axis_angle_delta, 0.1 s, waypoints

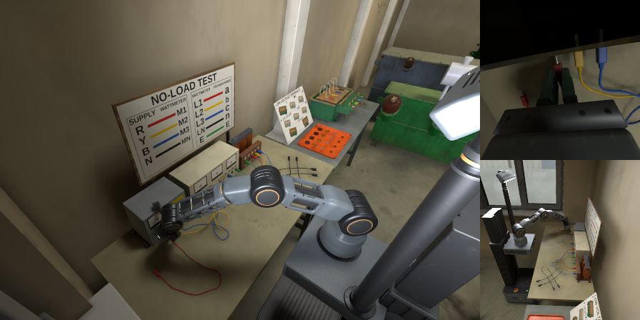R 608 359 62, 38 0 -93, -1 -100 -1, 11. Base. Camera 67 616 872, 47 -63 -62, -79 -61 2

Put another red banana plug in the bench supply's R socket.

position: 1.1 0.0 0.0; gripper: 0.0
base: 0.0 0.0 0.0
